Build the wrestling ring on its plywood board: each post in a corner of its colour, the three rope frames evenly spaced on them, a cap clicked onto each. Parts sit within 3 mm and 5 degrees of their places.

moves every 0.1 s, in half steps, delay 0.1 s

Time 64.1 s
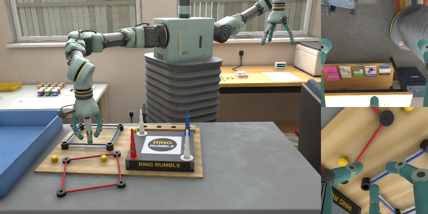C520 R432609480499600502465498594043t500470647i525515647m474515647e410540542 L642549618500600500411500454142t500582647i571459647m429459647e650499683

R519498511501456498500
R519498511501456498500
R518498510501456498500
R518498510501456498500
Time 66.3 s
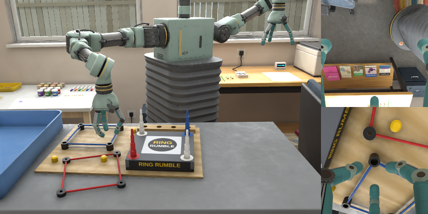C520 R447608489500600501400500509043t500470647i525515647m474515647e407540545 L642549618500600500411500454142t500582647i571459647m429459647e650499683

R498540499
R498556499500498500500
R499558497
R499552497
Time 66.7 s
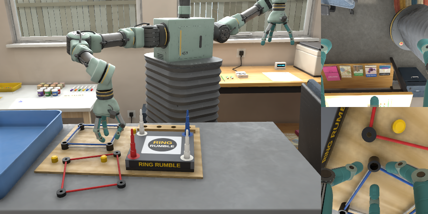C520 R447615489500600500400500508043t500470647i525515647m474515647e407541545 L642549618500600500411500454142t500582647i571459647m429459647e650499683

R498542499
R498526499
hold
hold
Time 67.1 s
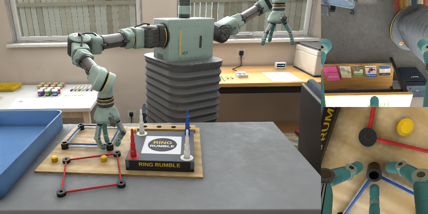C520 R447621489500600500400500508043t500470647i525515647m474515647e409542544 L642549618500600500411500454142t500582647i571459647m429459647e650499683

Rt500504500i496498500m504498500
Rt500505500i495497500
Rt500505500m504498500
Rt500505500i495497500m504497500
Rt500505500i495497500m504497500
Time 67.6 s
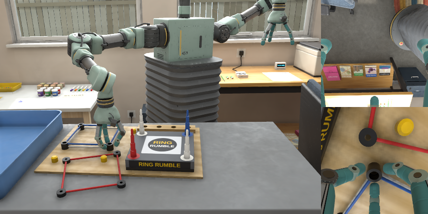C520 R447621489500600500400500508034t500475647i521512647m478513647e409542543 L642549618500600500411500454142t500582647i571459647m429459647e650499683

Rt500505500i495497500m504497500
Rt500505500i495497500m505498500
Rt500505500i495497500m505498500
Rt500502499i497498498m502499499
Rt500509496i488493493m511493494
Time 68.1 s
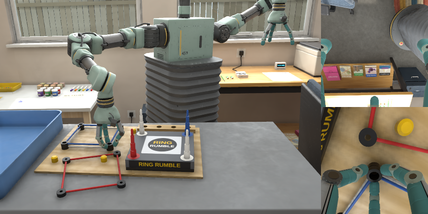C520 R447621489500600500400500508024t500480647i517510648m482510647e409542544 L642549618500600500411500454142t500582647i571459647m429459647e650499683

Rt500517491i478487486m521488487
Rt500522488i473484481m526485482
Ri474485482
Ri475486483
Rt500520489m525484483
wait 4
R501506498
hold
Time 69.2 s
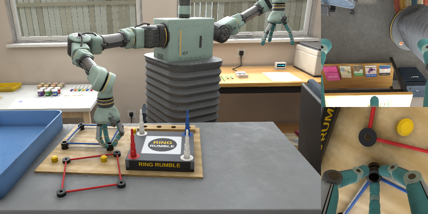C520 R447621489500600500400500508020t500482646i515508646m483510646e409542544 L642549618500600500411500454142t500582647i571459647m429459647e650499683

hold
hold
R498482499
R498456499502500501500
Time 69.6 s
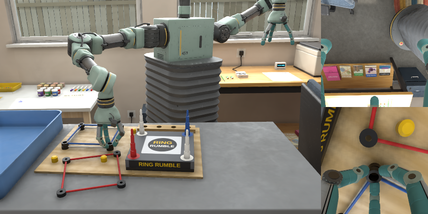C520 R448621489500600500400500508020t500482646i515508646m483510646e409542543 L642549618500600500411500454142t500582647i571459647m429459647e650499683

R497422497i475488484m525483483
R499402496503498503500
R506388489505500504500
R513388481507502505500
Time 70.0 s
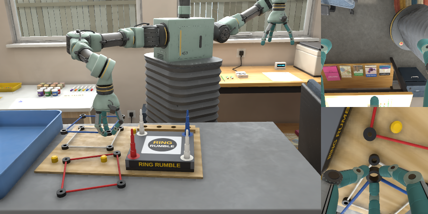C520 R448606488499600501400499508021t500482646i514510646m482509646e407540545 L642548618500600500411500454142t500582647i571459647m429459647e650499683

R518410472506512502500i477484484m527485482
R521440471504524501500
R518468474504534501500i480482485m529488482
R514480477502540501500
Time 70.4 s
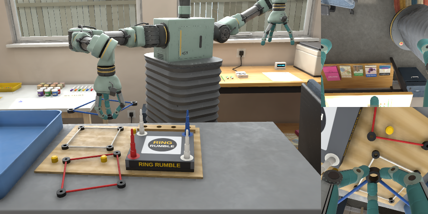C520 R451591484498600504402497517020t500482646i511511646m481507646e411536541 L643549618500600500411500454142t500582647i571459647m429459647e650499683

R514486479502542501500t500517492i483483488m526490485
R514486479500544500500t499513494i487486491m522492488e527478478
R517488476500544500500t499513494i487486491m523492488
R518488474500544500500t499514494
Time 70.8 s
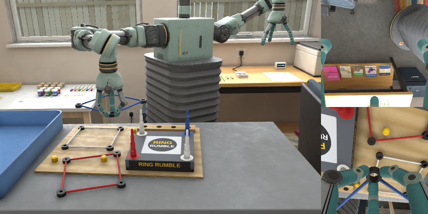C520 R454587481498600505410496543021t500482646i513510646m482508646e415534537 L642548618500600500411500454142t500582647i571459647m429459647e650499683

R518492472501544498500t499514493m521491488
R521492471501542498500
R521494469500542500500t499514493i483490490m520488488
R524494468500542500500t499515493i481491489m519487488
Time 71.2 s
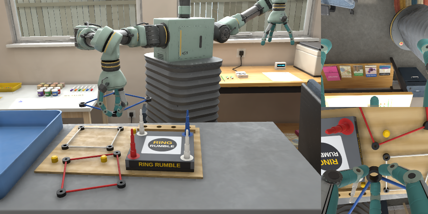C520 R458585475500600505427497569021t500482646i516507646m484511646e421532532 L642549618500600500411500454142t500582647i571459647m429459647e650499683

R522494467500544500500
R522494467501544498500i480490488m520486487
R522492467500544500500t499516492i480490488
R522494467500544500500t499516492i479490488m521485486
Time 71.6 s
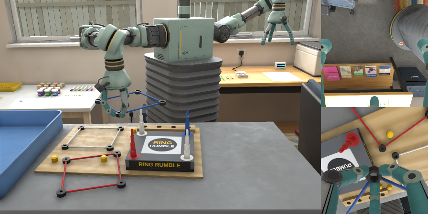C520 R462583470502600505446497584021t500482646i515508646m484511646e425532529 L643549618500600500411500454142t500582647i571459647m429459647e650499683

R522494467500542500500t499517492
R522494467501542498500i479489487m522485485
R521492469501542498500t499517491i478489487
R519494471500544500500t499518491i478488486m523485484
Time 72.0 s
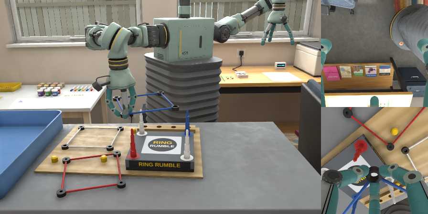C520 R467582465503600504471497596021t500482646i515508646m483510646e432532525 L642549618500600500411500454142t500582647i571459647m429459647e650499683

R517498476500544500500t499518491m523484484
R514502479500542500500
R514508477500536500500t499519490i477487485m524484483
R516518474500528500500t499519490m525485483
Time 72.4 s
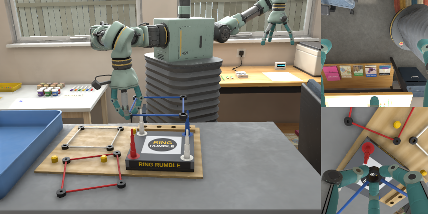C520 R470581461504600503498497600021t500482646i514510646m482508646e437532522 L643549618500600500411500454142t500582647i571459647m429459647e650499683

R515530476501516498500t499514493i485489491m521490488
R508538484501508498500t499514493i486488491m521491488
R503530491t499514493
Rt499514493m521491488
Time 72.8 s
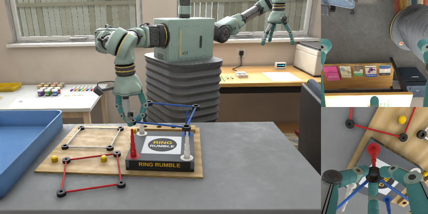C520 R473586458504600503509496600021t500481646i514510646m482508646e442534520 L643549618500600500411500454142t500582647i571459647m429459647e650499683

hold
hold
hold
hold
hold
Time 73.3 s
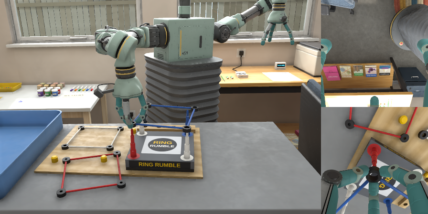C520 R473587457504600503509497600021t500481646i514509646m482508646e442535520 L642549618500600500411500454142t500582647i571459647m429459647e650499683

R497502497
Rt499514493i486488491
R497500497
hold
hold
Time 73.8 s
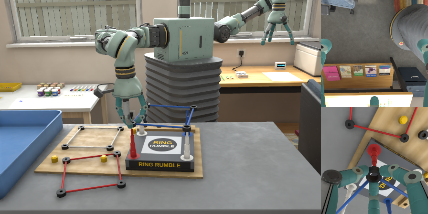C520 R473587457504600503509497600021t500481646i515509646m483509646e442535520 L642549618500600500411500454142t500582647i571459647m429459647e650499683

hold
R497504497501496498500
R497504497501492498500
R497506497501488498500
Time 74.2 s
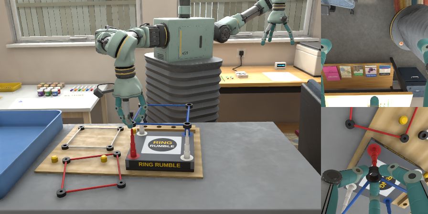C520 R473587457505600503507497600021t500481646i515508646m484510646e442535520 L642549618500600500411500454142t500582647i571459647m429459647e650499683

R499506497503488499500t499515493i483490491m519488488
R499510497503490499500
R498514499501492498500t499516493i481491490m520486487
R496522499500494500500t499516492
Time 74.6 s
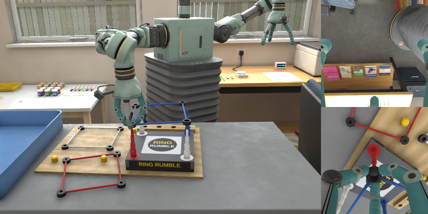C520 R473588457505600504501496600021t500481646i516507646m484511646e443535519 L642549618500600500411500454142t500582647i571459647m429459647e650499683

R497532497t499517492i480490489m520485486
R497542497t499517492m521485486
R499548497500500500500t499517491i479489488m522485485
R499550497497500501500t499518491m522485485
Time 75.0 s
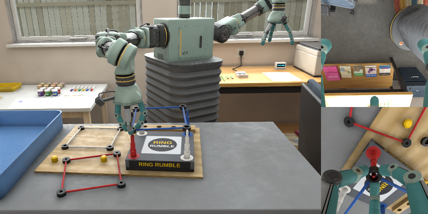C520 R472593458504600504498496600021t500481646i515508646m484510646e442538519 L642548618500600500411500454142t500582647i571459647m429459647e650499683

R499546497t499519491m522485485
R499532497t499519490i478490487
Rt499521489m522485485
Rt499522489m522485485
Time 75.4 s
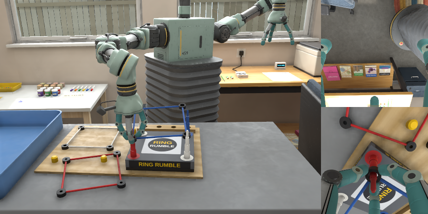C520 R473600458504600503498497600021t500480647i515507646m484509645e442542520 L642549618500600500411500454142t500582647i571459647m429459647e650499683

Rt499522488m523484484
Rt499522488i477490487
R498502495t499523488m524484484
R498492495
R498482495
R497474497
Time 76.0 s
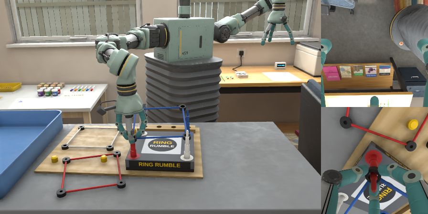C520 R473599458504600503498497600021t500480647i515506646m484509645e442541520 L642549618500600500411500454142t500582647i571459647m429459647e650499683

R495472496
R495472496t499523487i477491487m523483483
R497472497501500498500
R497474497
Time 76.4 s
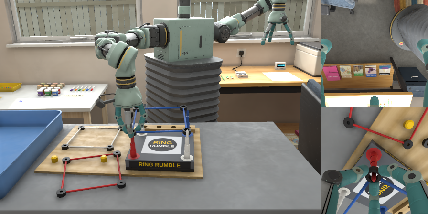C520 R472594458504600503498497600020t500481646i514507646m483509645e442539520 L642549618500600500411500454142t500582647i571459647m429459647e650499683

R497472497
R497472497t499521489i478489487
R499474496
R499484497
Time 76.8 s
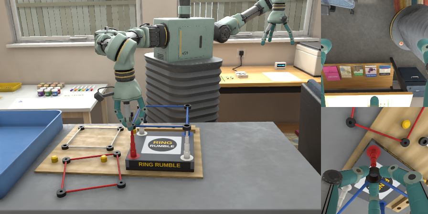C520 R472588457504600503498497600020t500482646i513510646m482508646e442536520 L642549618500600500411500454142t500582647i571459647m429459647e650499683

R499494497503500499500t499515493i487488493m520489489
R497500497t499514493i489488493m521491489
Rt499514493i490487493m522490488
Rt499515493m522490488
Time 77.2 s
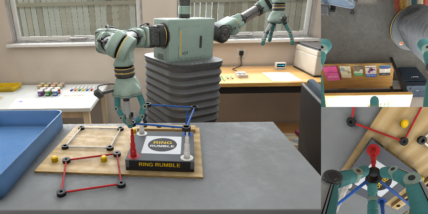C520 R472587458505600504498496600021t500482646i512510646m481507646e442534520 L642549618500600500411500454142t500582647i571459647m429459647e650499683

Rt499515493i488488492
R499504497500496500500t499515493m522489488
R499504497500494500500t499515493
R497504497501490498500t499515493m521489488
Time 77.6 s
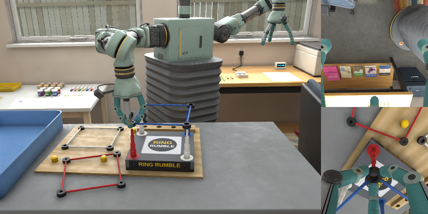C520 R472587458504600504497496600021t500482646i514510646m482508646e442534520 L642549618500600500411500454142t500582647i571459647m429459647e650499683

R498504495501490498500t499515493
R498506495501490498500t499515493
R499506496500490500500t498515493
R499506497500490500500t498515493
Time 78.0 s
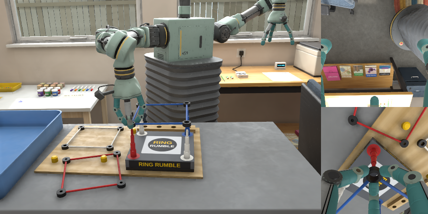C520 R472587457505600504491496600021t500482646i514509647m482509646e443534519 L642549618500600500411500454142t500582647i571459647m429459647e650499683

R499506497500490500500t498515493m521489488
R497510497501492498500t498515493i487488492
R497518497501494498500t498515493
R498526495t498515493
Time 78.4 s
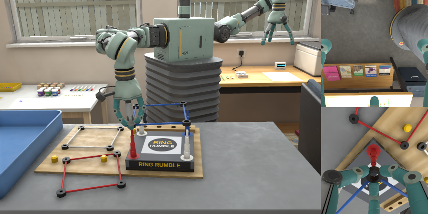C520 R472588457504600504486496599021t500482646i515509647m483509646e443535519 L642549618500600500411500454142t500582647i571459647m429459647e650499683

R499534496500498500500t498515493
R499542497t498515493i485490491
R499546497499500502500t498515493m519487488
R499546497t499515493i485492492
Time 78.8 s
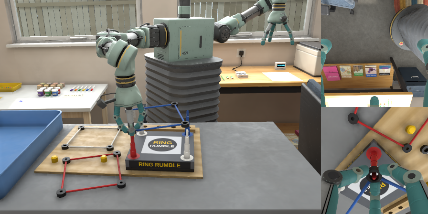C520 R472594457504600504484496599021t500481646i516507647m484511646e443538519 L642549618500600500411500454142t500582647i571459647m429459647e650499683

R499540497497500501500t499516492i484492491m519485487
R499528497t499516492i483492491
Rt499517492m520485487
Rt499517491i482492490
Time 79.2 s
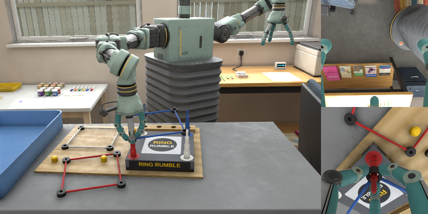C520 R472600457503600503485497599021t500481646i516507647m484510645e442541519 L642549618500600500411500454142t500582647i571459647m429459647e650499683

Rt499518491m520484486
Rt499518491i481491490
R497500497t499519490i480491489m521483485
R497488497t499519490m522483485
